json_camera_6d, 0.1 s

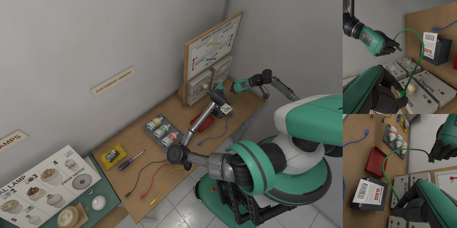R 409 -142 1070, -1 10 99, -97 23 -3, 0, tips 13 40 126, 17 48 125, 6 43 68, -9 40 60, -21 40 55. L 232 -129 984, -42 -19 89, -88 30 -35, 1, tips 16 -35 124, 16 -57 126, 7 -45 62, -10 -43 56, -22 -42 51. Base. Camera 1053, -4 -55 -84
{"right": {"position": [0.409, -0.142, 1.070], "rotation": [0.232, 0.968, -0.097, -0.973, 0.230, -0.032], "gripper": 0.000, "thumb": [0.013, 0.040, 0.126], "index": [0.017, 0.048, 0.125], "middle": [0.006, 0.043, 0.068], "ring": [-0.009, 0.040, 0.060], "little": [-0.021, 0.040, 0.055]}, "left": {"position": [0.232, -0.129, 0.984], "rotation": [0.201, 0.933, 0.299, -0.884, 0.304, -0.355], "gripper": 0.001, "thumb": [0.016, -0.035, 0.124], "index": [0.016, -0.057, 0.126], "middle": [0.007, -0.045, 0.062], "ring": [-0.010, -0.043, 0.056], "little": [-0.022, -0.042, 0.051]}, "base": [0.000, 0.000, 0.000]}

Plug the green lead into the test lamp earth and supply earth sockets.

{"right": {"position": [0.420, -0.155, 1.064], "rotation": [0.346, 0.932, 0.107, -0.937, 0.348, 0.003], "gripper": 0.000, "thumb": [0.017, 0.061, 0.119], "index": [0.020, 0.032, 0.118], "middle": [0.006, 0.043, 0.065], "ring": [-0.009, 0.040, 0.058], "little": [-0.021, 0.040, 0.053]}, "left": {"position": [0.228, -0.110, 1.010], "rotation": [0.163, 0.961, 0.225, -0.909, 0.235, -0.345], "gripper": 0.000, "thumb": [0.018, -0.049, 0.120], "index": [0.018, -0.043, 0.120], "middle": [0.007, -0.045, 0.062], "ring": [-0.010, -0.043, 0.056], "little": [-0.022, -0.042, 0.050]}, "base": [0.000, 0.000, 0.000]}
